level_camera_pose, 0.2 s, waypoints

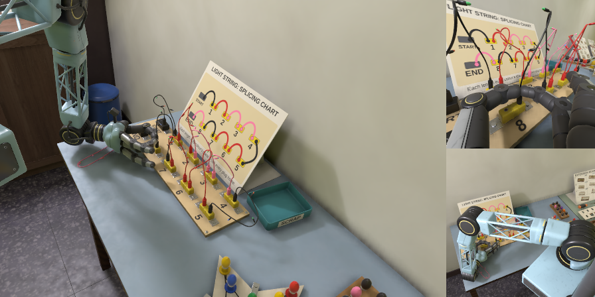R -173 683 909, 100 2 -6, -6 1 -100, 0, tips 0 -11 160, 30 98 175, 0 8 163, -30 97 175. Base. Camera 751, 5 61 79, 100 -9 0
R457671477600502494494501400000t500500500i500500500m500500500r500500500 B500500500

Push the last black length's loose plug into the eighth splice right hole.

Rt500520485i500498501m500470476r500498501
